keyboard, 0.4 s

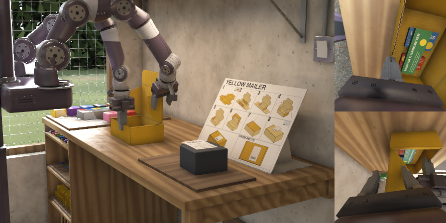R -25 306 1911, -16 76 63, -86 21 -47, 61. L -186 404 1924, 0 100 1, 90 0 44, 2. Base. Camera 1316, 0 17 98, 100 0 0

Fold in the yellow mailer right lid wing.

R> a7 f7 w19 q3 j5 x38 L> x2
